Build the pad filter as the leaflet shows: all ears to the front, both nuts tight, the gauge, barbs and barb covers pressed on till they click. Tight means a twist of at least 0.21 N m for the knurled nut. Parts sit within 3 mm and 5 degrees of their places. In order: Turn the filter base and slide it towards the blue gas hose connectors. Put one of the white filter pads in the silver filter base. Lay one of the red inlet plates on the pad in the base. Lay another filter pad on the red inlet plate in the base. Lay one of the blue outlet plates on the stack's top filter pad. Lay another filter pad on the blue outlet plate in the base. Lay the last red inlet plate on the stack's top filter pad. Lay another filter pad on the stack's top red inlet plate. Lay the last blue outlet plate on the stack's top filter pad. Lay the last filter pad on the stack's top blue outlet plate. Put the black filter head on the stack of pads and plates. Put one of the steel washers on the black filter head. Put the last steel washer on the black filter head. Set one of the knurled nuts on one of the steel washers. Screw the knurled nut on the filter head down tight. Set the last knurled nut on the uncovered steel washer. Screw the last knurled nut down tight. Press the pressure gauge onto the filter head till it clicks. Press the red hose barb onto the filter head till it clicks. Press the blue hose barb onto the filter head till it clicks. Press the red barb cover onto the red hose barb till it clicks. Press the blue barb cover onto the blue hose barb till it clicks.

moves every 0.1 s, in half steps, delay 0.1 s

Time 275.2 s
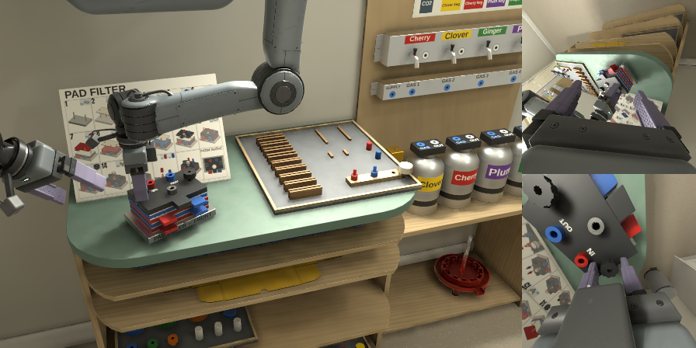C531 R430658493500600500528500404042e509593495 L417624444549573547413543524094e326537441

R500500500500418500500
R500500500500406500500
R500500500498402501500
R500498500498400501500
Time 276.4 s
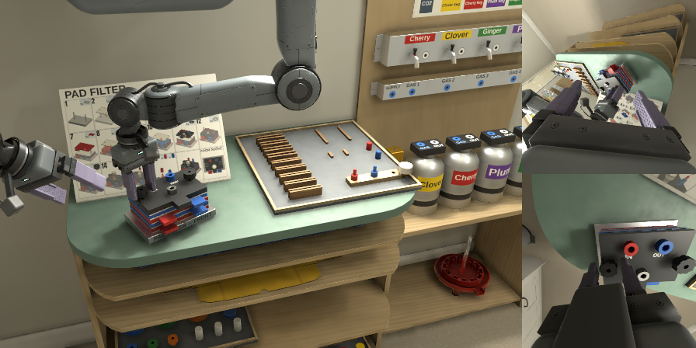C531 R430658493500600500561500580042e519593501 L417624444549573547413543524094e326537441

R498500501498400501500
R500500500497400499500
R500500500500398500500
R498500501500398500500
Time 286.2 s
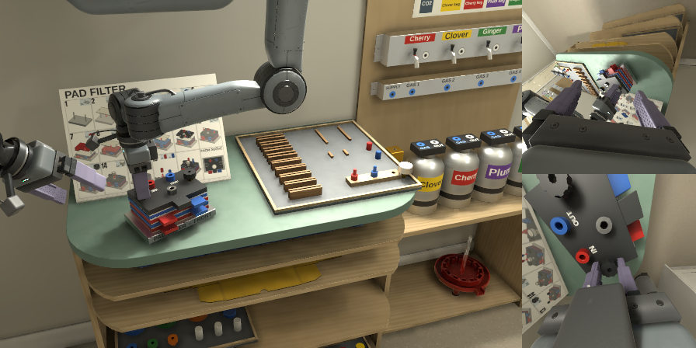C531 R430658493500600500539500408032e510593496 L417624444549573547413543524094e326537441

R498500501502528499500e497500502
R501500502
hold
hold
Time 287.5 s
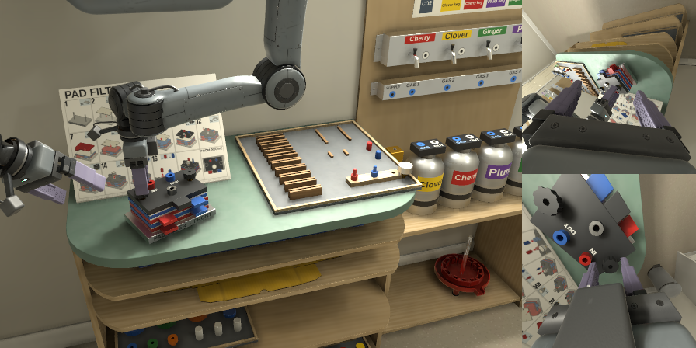C531 R432653494500600500519500402043e510593502 L417624444549573547413543524094e326537441

R574472524500464500500
R579484523499462498500
R582498524499462498500
R583506525500462500500
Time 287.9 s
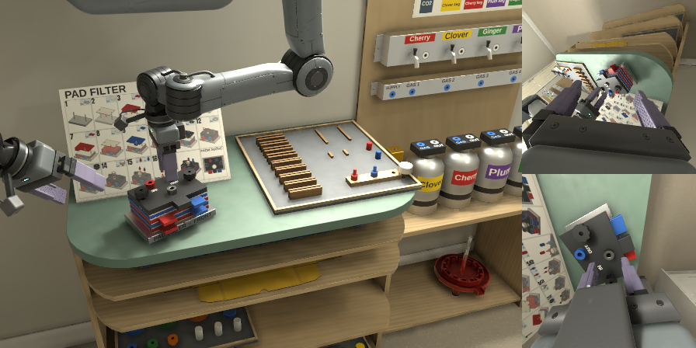C531 R448648499500600500545500411052e526591516 L417624444549573547413543524094e325537441

R583510525500462500500
R582510528500464500500
R581510527500464500500
R583510525500464500500
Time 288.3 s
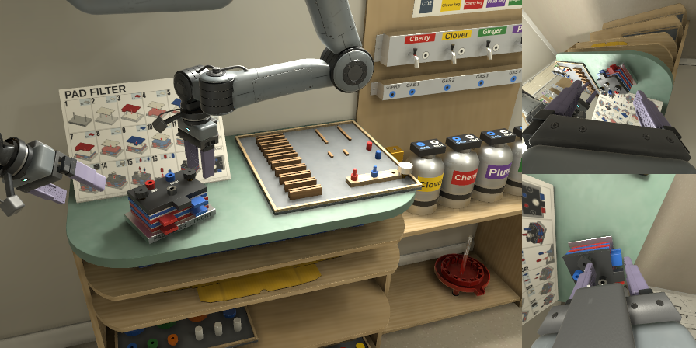C531 R466650505500600500568500427054e547587509 L417624444549573547413543524094e325537441

R577510524500466500500
R572510523500468500500
R566510525503468501500
R567510524503470501500
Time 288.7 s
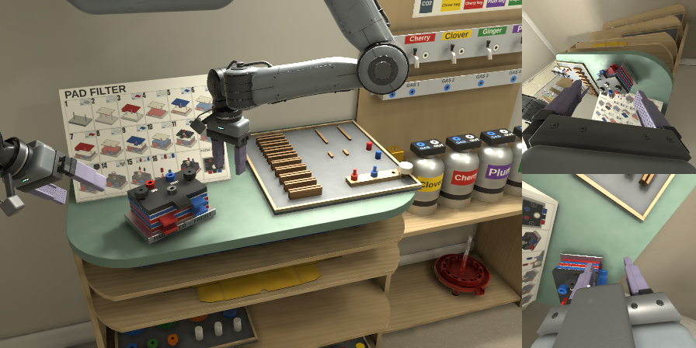C531 R483651510500600499585500447054e560578483 L417624444549573547413543524094e326537441

R567510524502470499500
R571512521502470499500
R572510527502468499500
R580510525500466500500
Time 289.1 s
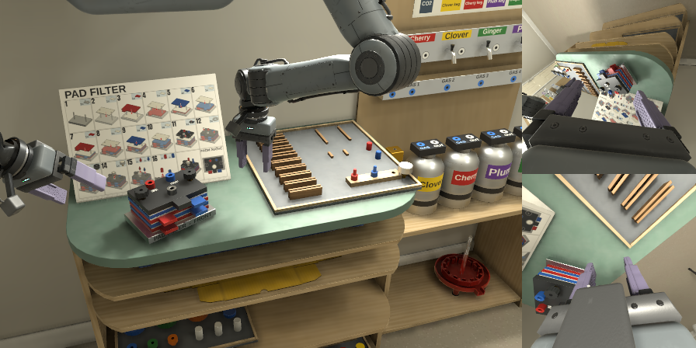C531 R498654515500600500595500469054e554568454 L417625444549573547413543524094e326537441

R583510530500464500500
R587512525502464499500
R589510528502464499500
R588510527499464498500
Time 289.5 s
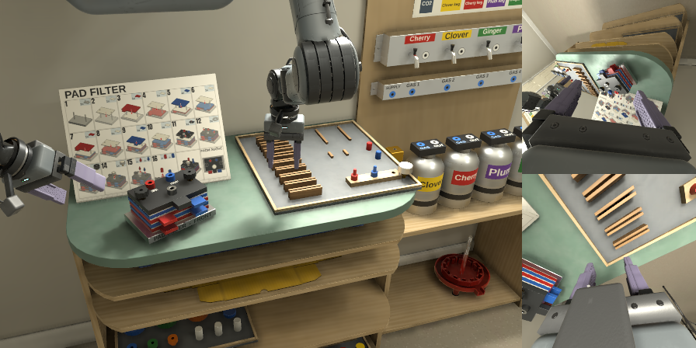C531 R517656521500600500600500496054e527565438 L417624444549573547413543524094e326537441

R584510527499462498500e435550551
R584510527500462500500e464554563
R585508526500464500500e484554572
R583508525499464498500e509550573
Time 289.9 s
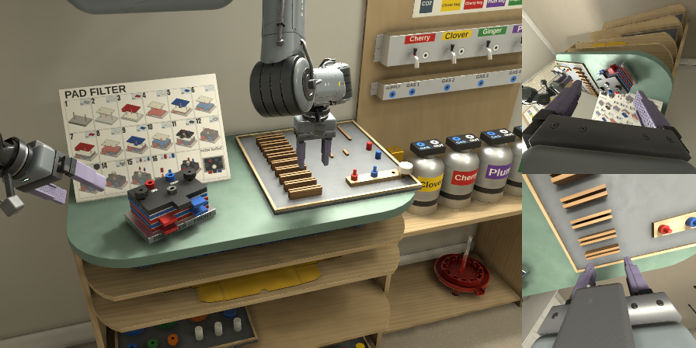C531 R535658527500600501597500524054e511576448 L417624444549573547413543524094e326537441

R583510525499462498500e538542566
R584510527500462500500e561530558
R585510529500464500500
R584510527499464498500
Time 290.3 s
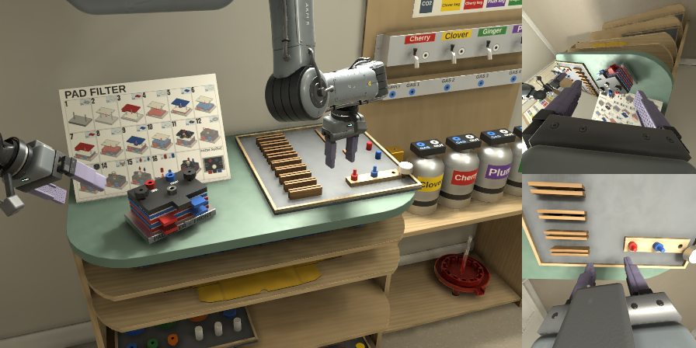C531 R554660532500600501586500551054e518585463 L417624444549573547413543524094e325537441

R584510527499464498500
R584508527500464500500
R584508527500462500500e579490535
R584510527500462500500e573486536
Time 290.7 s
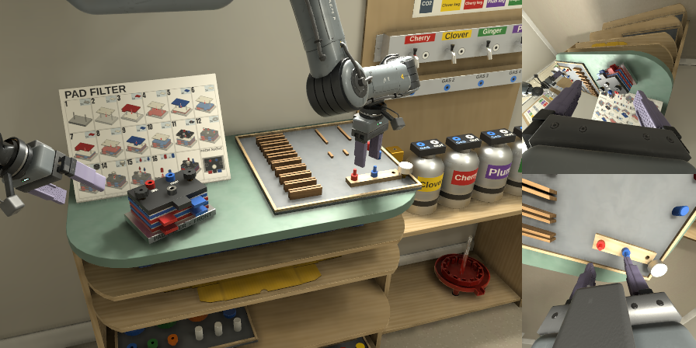C531 R572662538500600500568500573054e537585470 L417624444549573547413543524094e326537441

R582510528500464500500
R585512529500464500500
R585514526500466500500
R568512521502476499500
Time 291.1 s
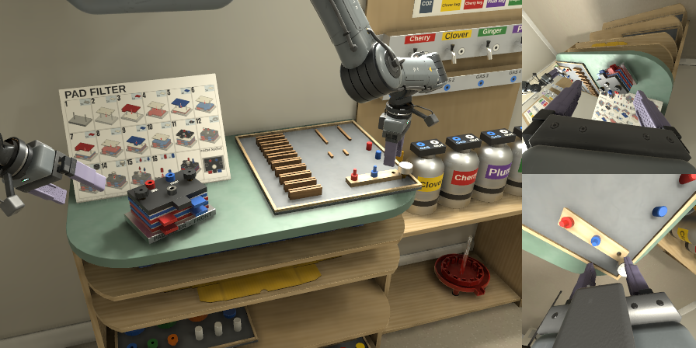C531 R591665544499600499545501589054e554581479 L417624444549573547413543524094e326537441

R545510514502486499500
R520508506
R508502505499498498500
hold
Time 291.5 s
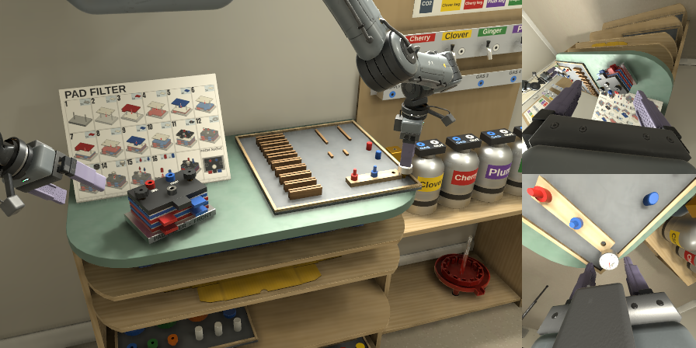C531 R600667547500600500537500593054e562577485 L417624444549573547413543524094e326537441

hold
hold
hold
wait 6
R499516498
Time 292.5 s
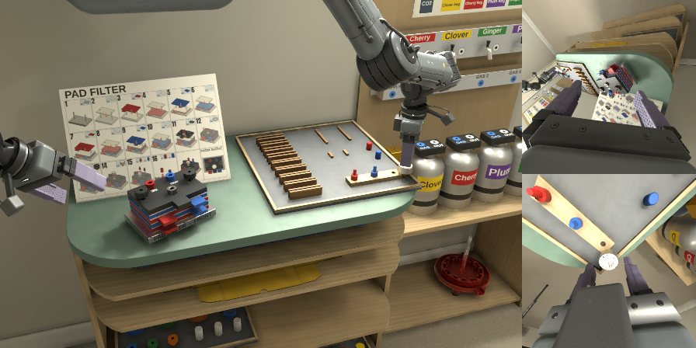C531 R600667547500600500536500593054e562577485 L417624444549573547413543524094e326537441

R499530498
R499536498
R500532500e493506504
R502518499502500499500e492506503
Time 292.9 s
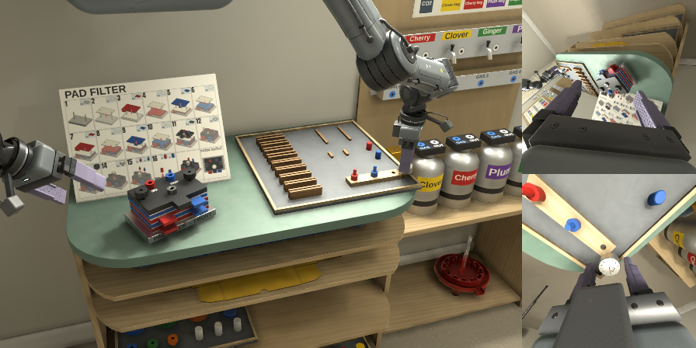C531 R599673547500600499536501593054e562577486 L417624444549573547413543524094e326537441

hold
R500500500
R500500500500500500460
R500500500500500500460
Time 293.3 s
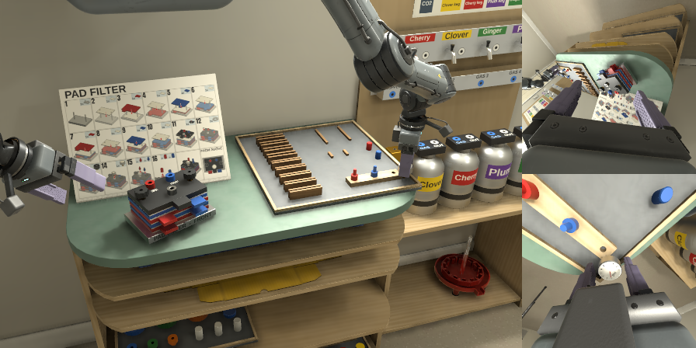C531 R600675547500600500536500593054e561578486 L417624444549573547413543524094e326537441

R501500502500500500460
hold
R500500500500500500460
R499500498500500500490
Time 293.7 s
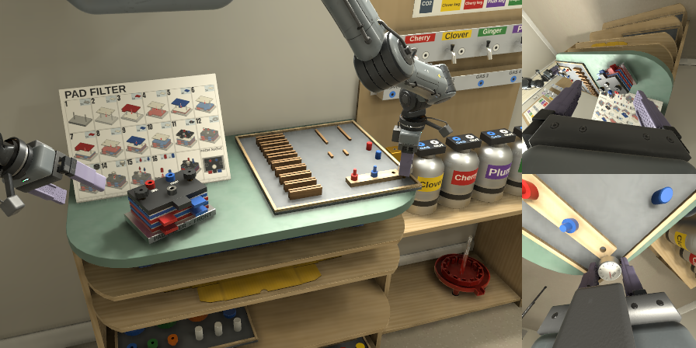C531 R600675547500600500536500593040e561578487 L417624444549573547413543524094e326537441

R500500500500500500490
R500500500500500500490
hold
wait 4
R500484500
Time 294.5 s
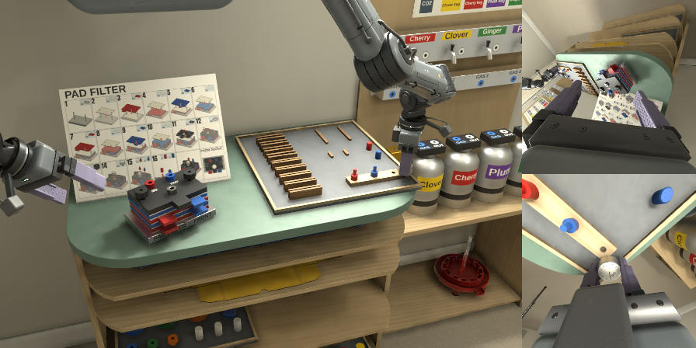C531 R600675547500600500536500593039e561578486 L417624444549573547413543524094e326537441

R494468502500502500500
R465462508500508500500
R430464514500514500500
R409474518500518500500
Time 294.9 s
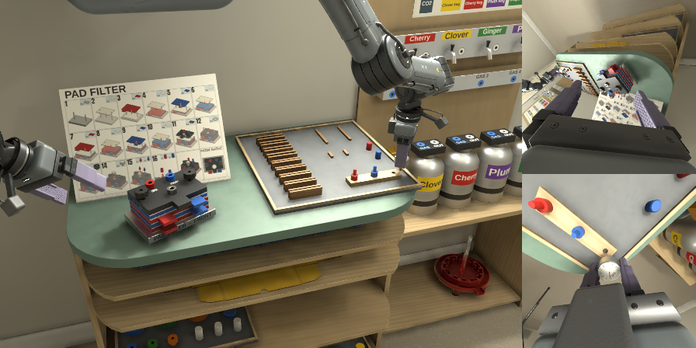C531 R594668548501600500540499592039e560579484 L417625444549573547413543524094e326537441

R401482520499520503500e438532497
R398486522499520503500e434534504
R398488522500520500500e432530505
R398488522500520500500e429526507
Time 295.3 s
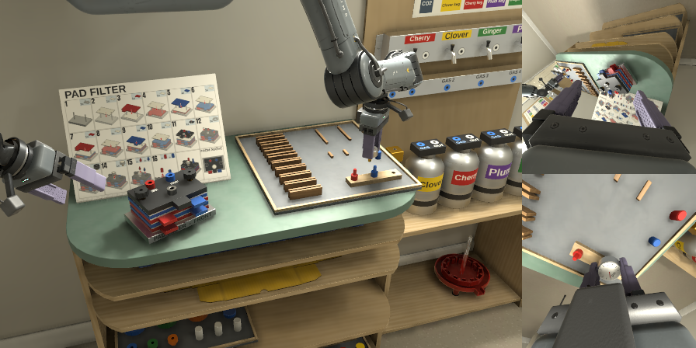C531 R573664552500600500553500585039e547585482 L417625444549573548413543524094e326537441

R398488522498520501500e429524512
R399488524500520500500e413522513
R398490522500520500500e393520507
R396490519500520500500e406508498
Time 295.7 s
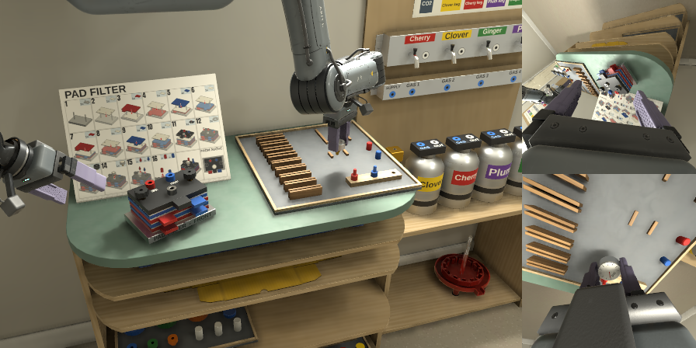C531 R550661558500600500566499575039e530591484 L417625444549573548413543524094e326537441

R399488520500520500500e444500486
R401486516500520500500e471496481
R398486511500522500500
R396488505501522502500
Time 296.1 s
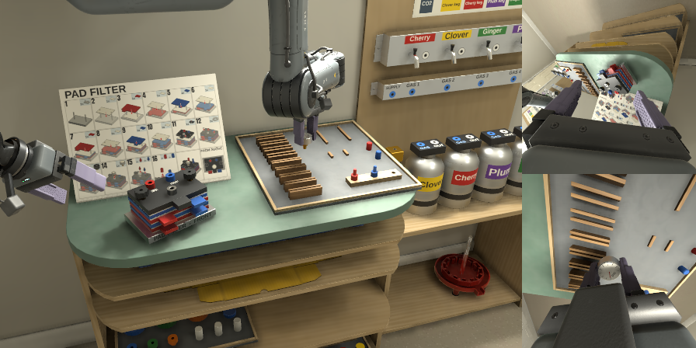C531 R528659562501600500577500564039e515592482 L417624444549573547413543524094e326537441

R397488499501522502500
R398486489500522500500
R398486482500524500500
R401486471501524502500
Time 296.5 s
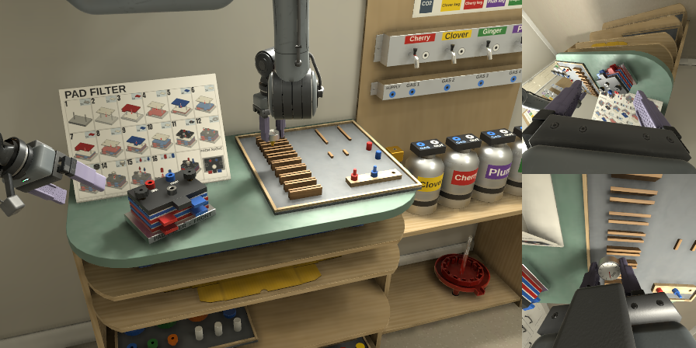C531 R505656561501600500587499549039e517590478 L417624444549573547413543524094e326537441

R406486460501524502500
R412486452499524503500
R417486444498524501500
R423486431500522500500
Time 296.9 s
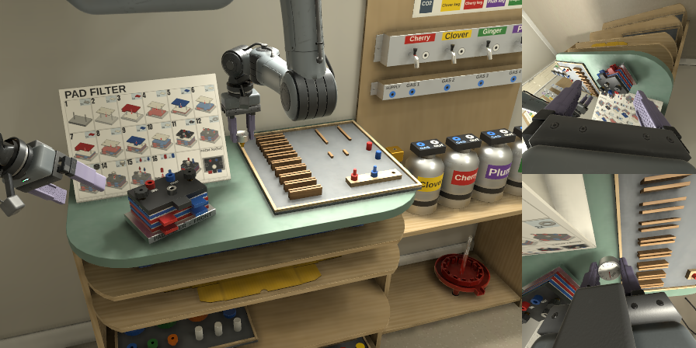C531 R484652552500600500595500532039e524589475 L417624444549573547413543524094e326537441

R432486423501520502500
R440488417499520503500
R441488415498520501500
R442488413500520500500
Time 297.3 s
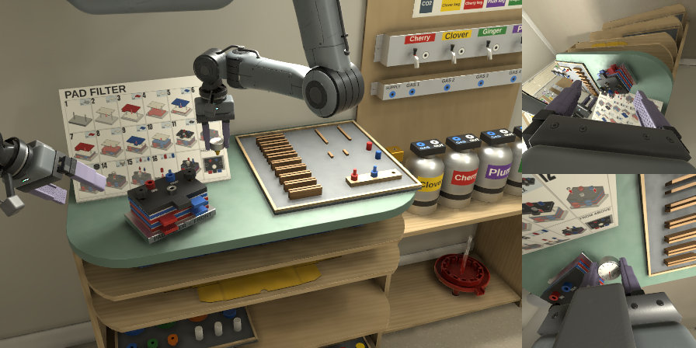C531 R469650534500600500599500516039e536587477 L417624444549573547413543524094e326537441

R445488414500520500500e521502541
R445490414498520501500
R442492413498520501500
R446500416498518501500
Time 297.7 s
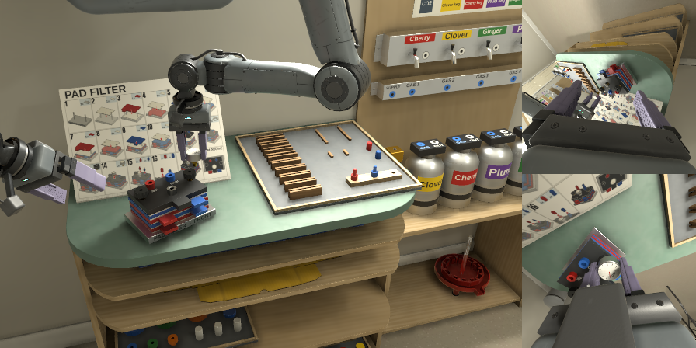C531 R457647515501600500600499501039e542588486 L417624444549573547413543524094e326537441

R450508422498516501500
R461512442500510500500
R476510466501506502500
R489506486
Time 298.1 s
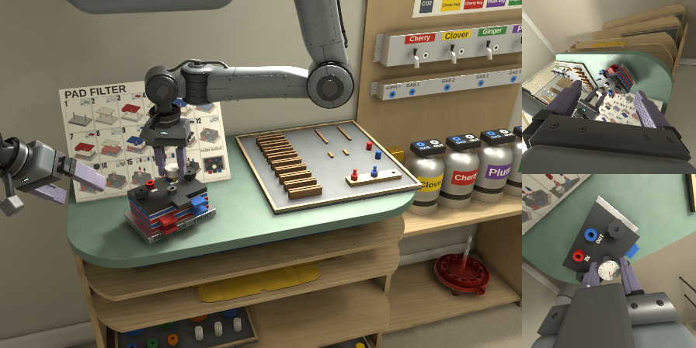C531 R447649500501600501600499491039e537590496 L417624444549573547413543524094e326537441

hold
hold
hold
hold
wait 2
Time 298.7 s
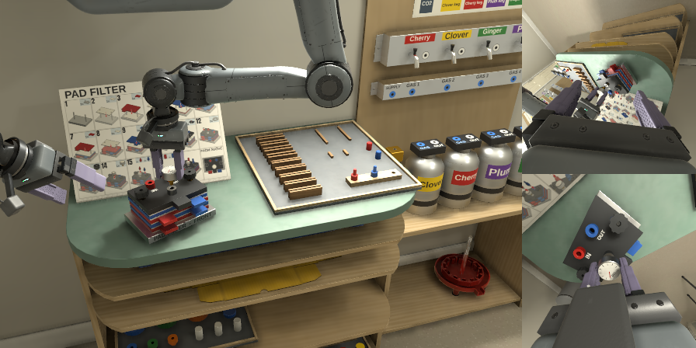C531 R447649499500600500599500490039e536590497 L417624444549573547413543524094e326537441

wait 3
R500506500
R499512498
R497514499
R498514501
R501516502
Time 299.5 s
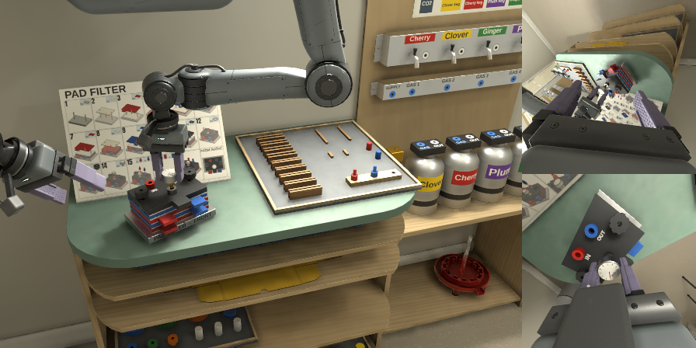C531 R446651499500600500599500490039e536591498 L417624444549573547413543524094e326537441

R501518502
R500516500
R500516500500500500500
R500520500
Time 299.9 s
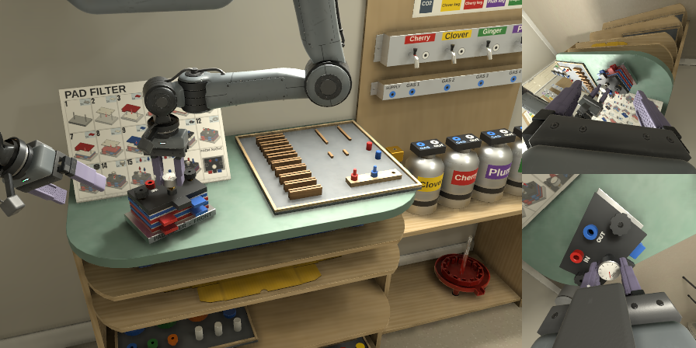C531 R446654499500600500599500490039e536591499 L417624444549573547413543524094e326537441

R500520500
hold
hold
R500514500
R500508500
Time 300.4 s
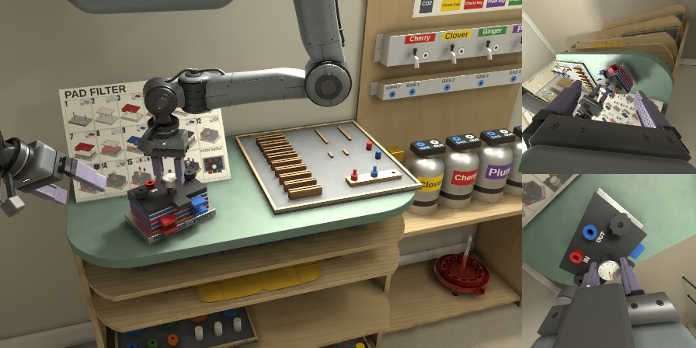C531 R446654498500600500599500490039e536591499 L417625444549573547413543524094e326537441

R500502500
R498498501
R498496501
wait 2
R500500500
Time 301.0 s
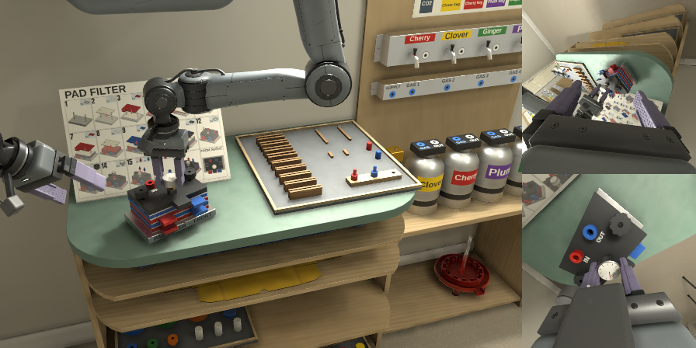C531 R446654498500600500599500490039e536591499 L417624444549573547413543524094e326537441

hold
hold
hold
R500500500500500500513
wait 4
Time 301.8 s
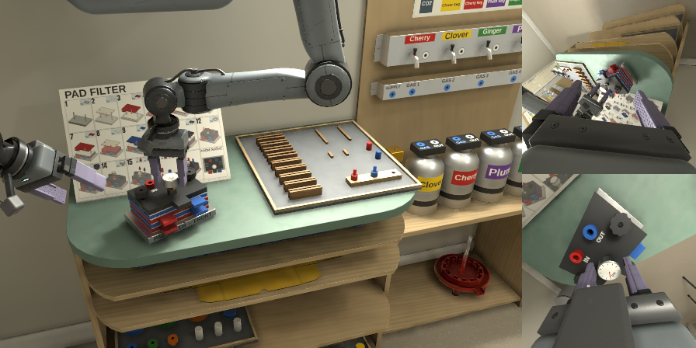C531 R446654499500600500599500490052e536591499 L417624444549573547413543524094e326537441

hold
R500494500
R501478502
R512462504
R539452513500502500500
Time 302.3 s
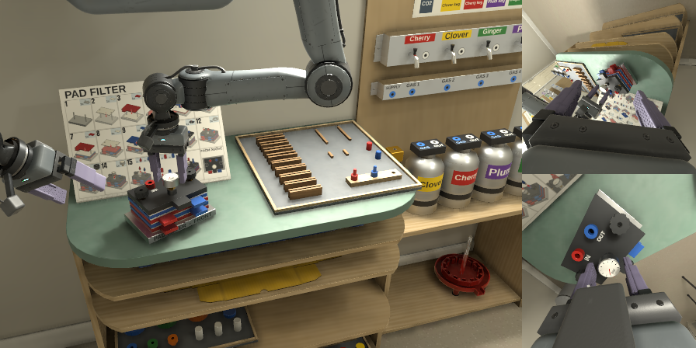C531 R447651499500600500599500490052e536591498 L417624444549573547413543524094e326537441

R567454524500506500480
R587474532500508500500
R594494535500506500500
R596510536501506497500
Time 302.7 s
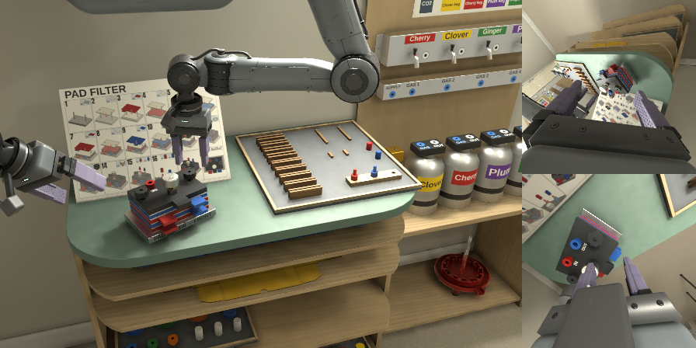C531 R462643504499600500599501486052e549586492 L417624444549573547413543524094e326537441

R595518534502506499500
R595522534500506500500
R596522536500506500500
R594522535500506500500
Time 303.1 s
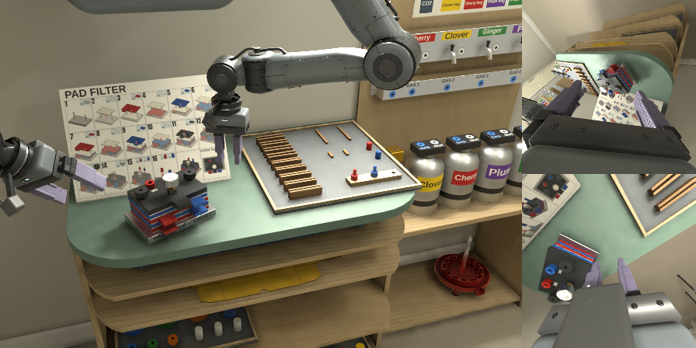C531 R484647512500600499598500481032e564575481 L417624444549573547413543524094e326537441

R593520538502506499500e479464397
R595522537502506499500e454478406
R596522538502506499500e429494419
R598522535502508499500e416508440
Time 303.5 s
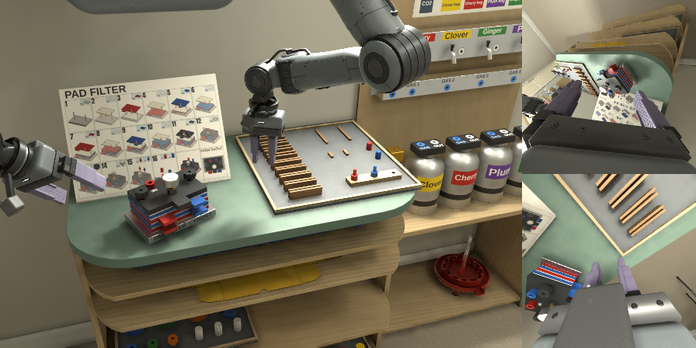C531 R504652520500600500597500477032e559567457 L417625444549573547413543524094e326537441

R600522534500508500500e426520474
R598520535499506498500e448530505
R596520536499506498500
R595522534499508498500
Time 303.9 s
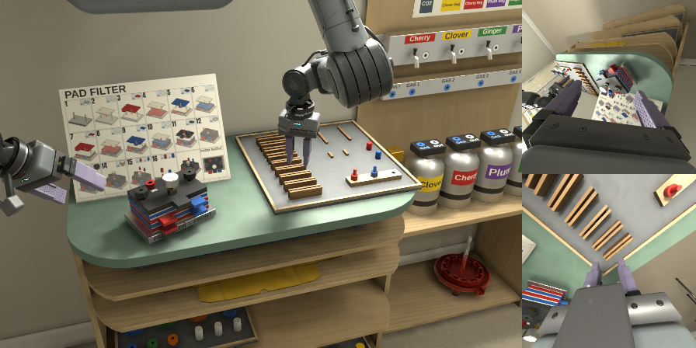C531 R526657527500600500596500472032e543571450 L417624444549573547413543524094e326537441

R594522532500508500500
R595522534500506500500
R595522534499506498500
R591522535501506497500
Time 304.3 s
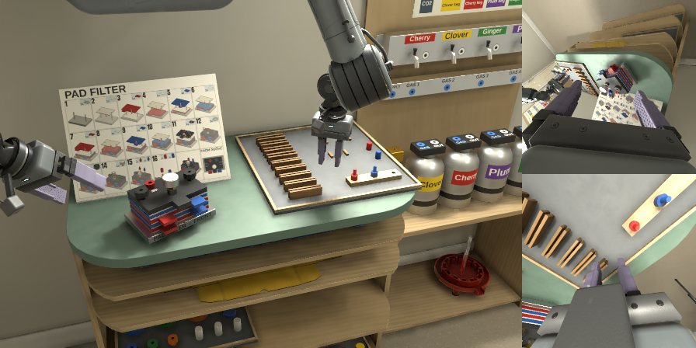C531 R547662534499600500594500467032e545576458 L417624444549573547413543524094e326537441

R580520529502504499500
R558516520
R534510512500502500500
R512504504
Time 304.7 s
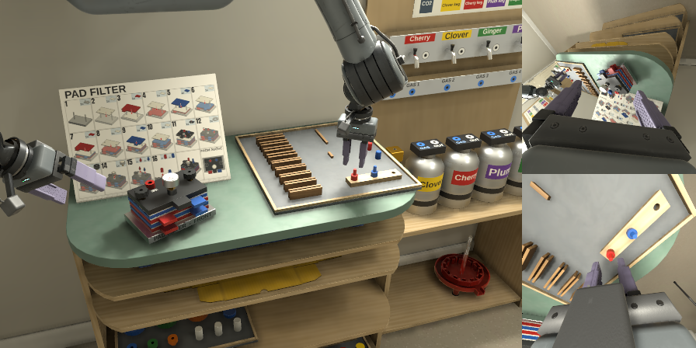C531 R563666539500600500594500465032e552577466 L417624444549573547413543524094e326537441

R503500501
hold
hold
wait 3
R500510500
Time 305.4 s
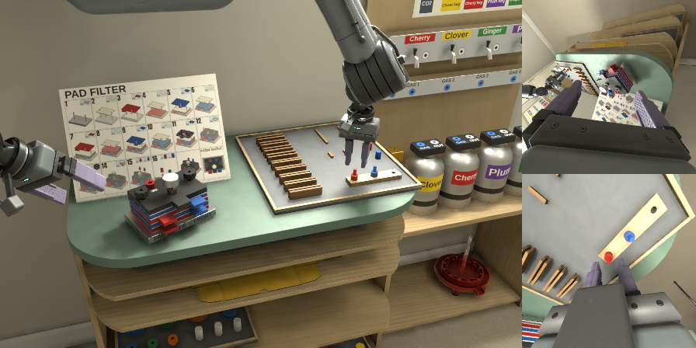C531 R563666540500600500593500464032e553577467 L417624444549573547413543524094e326537441

R500522500
R498536501
R498542501
R498538501
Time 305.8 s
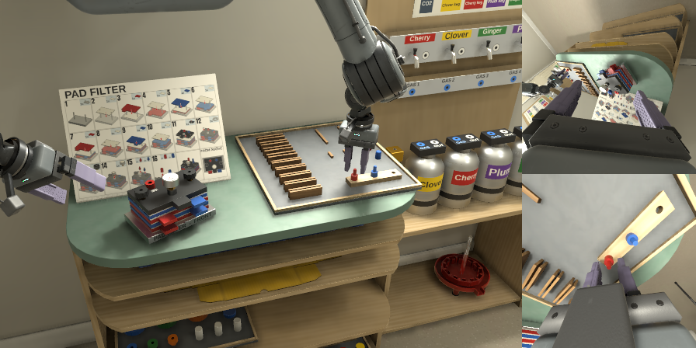C531 R563672540500600500593500464032e553577468 L417624444549573547413543524094e326537441

R500526500
R500512500
hold
R500500500
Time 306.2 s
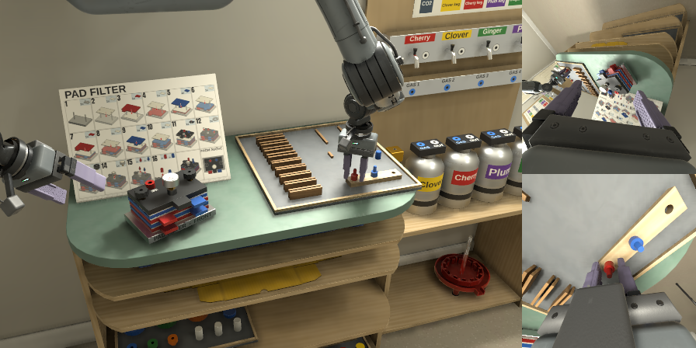C531 R563677540500600500593500464032e553578469 L417624444549573547413543524094e326537441

R500500500500500500468
hold
R500500500
hold
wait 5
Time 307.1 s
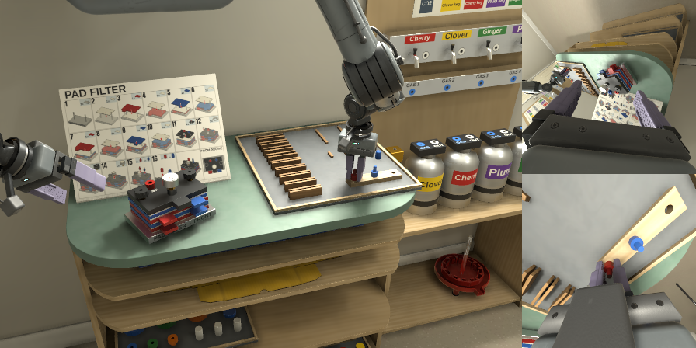C531 R563677540500600500593500464018e553578469 L417624444549573547413543524094e326537441

hold
R500484500
R493468497
R466462491
R433462481500502500500
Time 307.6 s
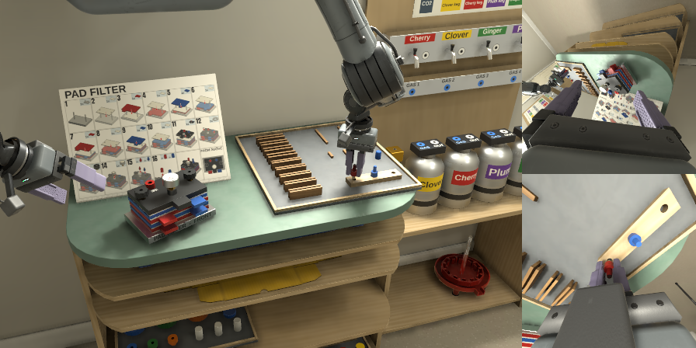C531 R562672539500600500593500464018e552577467 L417624444549573547413543524094e326537441

R411468476
R403474474500502500500
R401476475500502500500e465494463
R402476473500502500500e470490464
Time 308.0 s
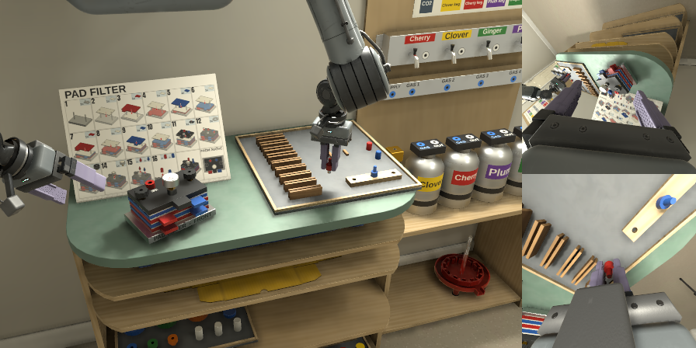C531 R542665534500600500593500463018e544577459 L417625444549573547413543524094e326537441

R402478473500504500500e478484466
R400478474e492480472
R403478474500502500500e517480482
R404478476500502500500e542482499
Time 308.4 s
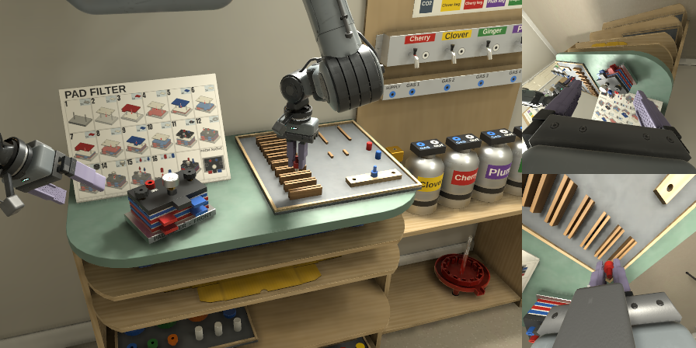C531 R520660529501600500592500461018e540573452 L417624444549573547413543524094e326537441

R401476475501502502500e560488523
R400476474501504502500e569496549
R402478473e562510572
R400478474499502503500e544522588
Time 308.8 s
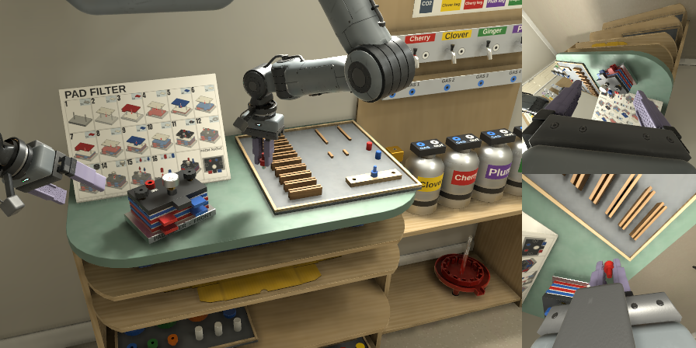C531 R499655523501600500591499458018e553571457 L417624444549573547413543524094e325537441

R399476472499502503500
R401478471498502501500
R398478470498502501500
R399476472498502501500
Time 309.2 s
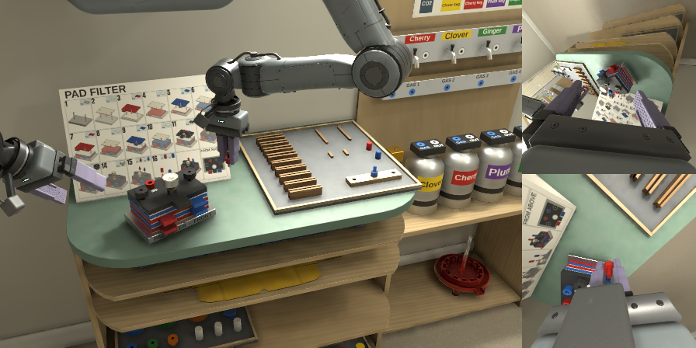C531 R477650517500600500590500457018e559577478 L417625444549573547413543524094e326537441

R400478474498502501500
R398482470498504501500
R399490472
R400500474500502500500
